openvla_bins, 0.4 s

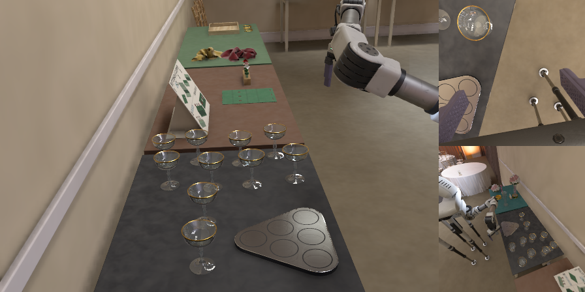R 393 -216 1422, 0 86 50, 87 -25 43, 110. Base. Camera 826, -6 -90 -43

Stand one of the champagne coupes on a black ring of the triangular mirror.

76 168 173 145 90 125 255 128 128 128
